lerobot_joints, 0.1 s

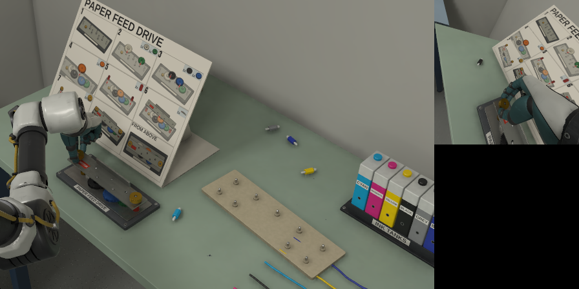R joints 24 17 71 6 -58 16, 568 -405 55, 2 -1 -100, 95 -33 3, 21, tips 15 28 125, 24 64 126, 6 64 126, -10 40 66, -21 39 60. Torso joints 444. Base. Camera -628 -332 1042, 74 -24 -63, -28 -96 5
{"j1.pos": 23.5, "j2.pos": 17.5, "j3.pos": 71.0, "j4.pos": 5.8, "j5.pos": -57.9, "j6.pos": 15.7, "grip.pos": 22, "thumb_x.pos": 15.3, "thumb_y.pos": 28.2, "thumb_z.pos": 124.7, "index_x.pos": 23.5, "index_y.pos": 63.9, "index_z.pos": 125.9, "middle_x.pos": 6.3, "middle_y.pos": 64.4, "middle_z.pos": 126.2, "ring_x.pos": -10.2, "ring_y.pos": 40.5, "ring_z.pos": 66.3, "little_x.pos": -21.4, "little_y.pos": 38.7, "little_z.pos": 59.7, "t1.pos": 444.2, "forward.pos": 0.0, "left.pos": 0.0, "turn_left.pos": 0.0}

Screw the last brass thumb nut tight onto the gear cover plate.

{"j1.pos": 23.5, "j2.pos": 17.5, "j3.pos": 71.1, "j4.pos": 5.8, "j5.pos": -57.9, "j6.pos": 15.8, "grip.pos": 4, "thumb_x.pos": 16.3, "thumb_y.pos": 45.2, "thumb_z.pos": 119.9, "index_x.pos": 22.6, "index_y.pos": 55.3, "index_z.pos": 123.0, "middle_x.pos": 6.3, "middle_y.pos": 54.9, "middle_z.pos": 122.4, "ring_x.pos": -10.2, "ring_y.pos": 40.4, "ring_z.pos": 63.3, "little_x.pos": -21.4, "little_y.pos": 39.7, "little_z.pos": 57.7, "t1.pos": 444.2, "forward.pos": 0.0, "left.pos": 0.0, "turn_left.pos": 0.0}
